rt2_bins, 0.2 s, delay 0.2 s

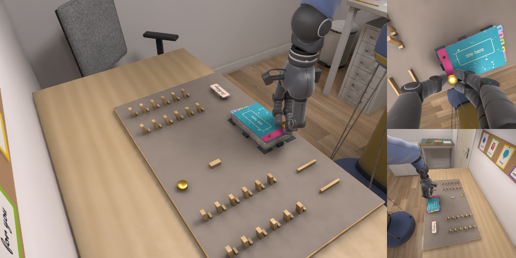R 680 -55 74, 1 0 -100, -43 -90 -1, 12, tips 0 -19 177, 15 14 177, -15 17 178. Base. Camera 1160 328 571, -35 -66 -67, -87 50 -3

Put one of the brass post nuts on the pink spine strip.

0 128 127 128 128 128 54 255 128 128 128 128 128 128 128 128 128 128 128 128
